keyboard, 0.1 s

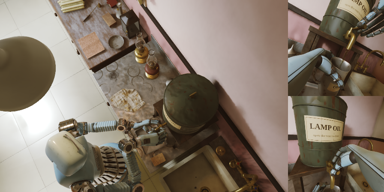R 0 1511 248, 11 82 56, 99 -10 -4, 35, tips 16 63 127, 26 114 127, 6 115 127, -11 116 122, -28 119 106. L -13 1693 258, 56 39 -73, -82 19 -54, 78, tips 16 -39 128, 25 -134 127, 6 -134 127, -12 -133 123, -27 -130 106. Camera 1851, -5 95 30, 100 5 0

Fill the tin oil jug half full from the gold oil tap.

R> w1 L> w1 x15
